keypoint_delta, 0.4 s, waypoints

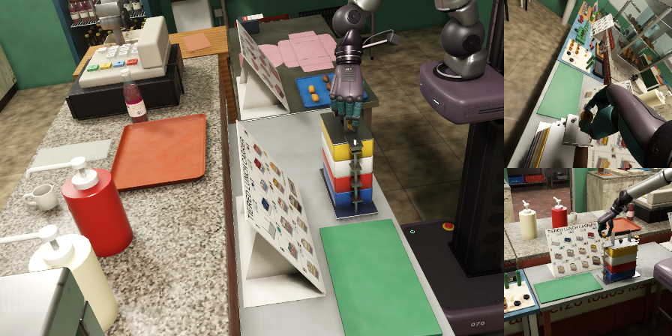R 174 578 988, 0 100 0, -20 0 -98, 10, tips 15 29 124, 15 64 125, 7 44 63, -10 42 56, -22 42 51. Base. Camera 872, -7 56 82, 99 13 0

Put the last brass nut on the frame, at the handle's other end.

R501515500498500489502500509t501511497i502489497m500500500r500500500l500500500 B500500500
